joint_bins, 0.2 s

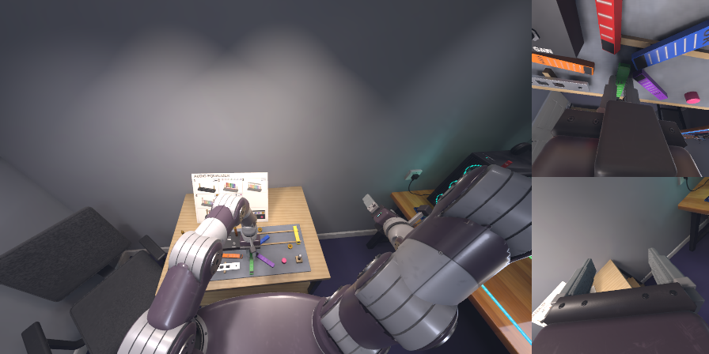R joints 59 7 24 135 -48 -55 -142, 374 -451 407, 87 -28 -41, -44 -80 -40, 94. L joints -21 73 17 70 11 40 9, 384 31 34, -37 1 -93, -3 -100 0, 17. Torso joints 902. Base. Camera 25 -10 931, 72 -6 -70, -9 -100 0

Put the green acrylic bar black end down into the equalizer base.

128 128 128 128 128 128 128 255 128 106 133 154 124 110 129 0 128 128 128 128
